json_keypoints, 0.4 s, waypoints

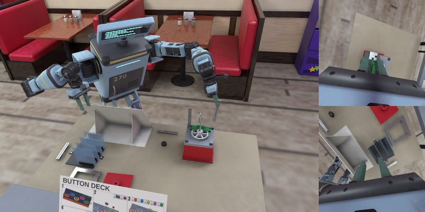R 374 -374 346, 15 7 -99, 42 -91 0, 35. L 726 258 300, 36 17 -92, 69 -71 15, 18. Base. Camera 1483 -569 1074, -70 42 -58, 54 84 -5
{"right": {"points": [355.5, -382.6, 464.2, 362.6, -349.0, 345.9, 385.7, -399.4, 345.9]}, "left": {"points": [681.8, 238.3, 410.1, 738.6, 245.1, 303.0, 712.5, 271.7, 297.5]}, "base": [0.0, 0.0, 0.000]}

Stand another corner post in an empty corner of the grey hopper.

{"right": {"points": [355.0, -382.7, 464.2, 362.1, -349.1, 345.9, 385.2, -399.5, 346.0]}, "left": {"points": [680.5, 237.3, 375.3, 731.3, 250.3, 266.9, 717.4, 264.6, 263.9]}, "base": [0.0, 0.1, 0.000]}
